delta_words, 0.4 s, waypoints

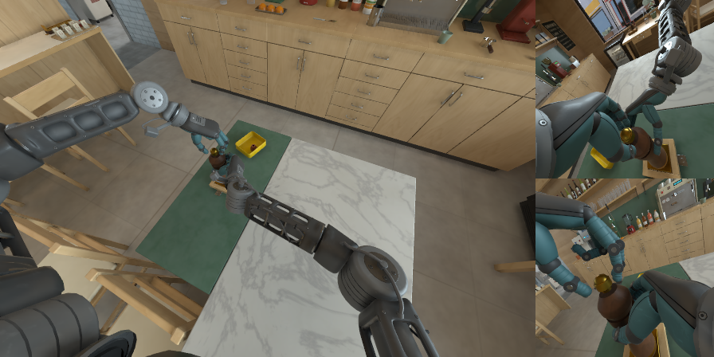R -180 547 391, -74 53 42, 49 0 87, 46, tips 15 16 124, 21 77 126, 4 77 125, -12 73 121. L -183 466 390, 0 100 1, -100 0 -10, 35, tips 15 -22 125, 23 -71 126, 7 -72 125, -10 -40 66. Base. Head 25 59. Camera 678, 0 86 51, 100 0 0

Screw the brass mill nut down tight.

R right 0 close 15t501518497i500491499m500495499r500498499 L right 1 up 1 ccw 39 tipright 1 close 1t500500500i500500500m500499500r500500500 B500500500
